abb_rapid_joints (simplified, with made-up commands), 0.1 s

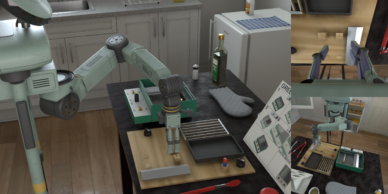R joints -40 107 88 121 74 83 -72, 606 -155 102, -1 0 -100, -13 -99 0, 64. Torso joints 619. Base. Camera 150 -1312 939, 27 85 -45, 95 -31 -4
MoveAbsJ [-39.8,107.0,88.3,120.7,74.1,82.8,-72.4], v10, fine, tool0;
g_MoveTo 64.4;
Set_torso [618.9];
Set_base [0.0,0.0,0.0];

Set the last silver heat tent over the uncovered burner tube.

MoveAbsJ [-32.8,107.0,90.2,119.7,75.0,81.2,-78.0], v300, fine, tool0;
Set_base [-0.1,0.1,0.0];
